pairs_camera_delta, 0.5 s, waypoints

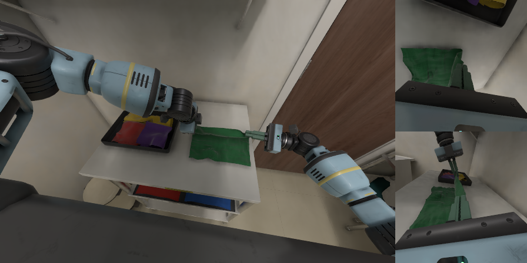R 214 10 558, -95 -19 23, 25 -93 27, 2. L -15 -23 580, 17 26 95, 12 -96 25, 2. Base. Head 8 50. Camera 518, 0 -65 -76

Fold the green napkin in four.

R: position x=-3 y=+47 z=-14 rotation rx=+15.3 ry=-0.1 rz=-6.6 grip=-1 | L: position x=-7 y=+48 z=-13 rotation rx=+4.8 ry=+0.2 rz=-0.8 grip=-1 | base forward=+0 left=+0 turn_left=+0.0
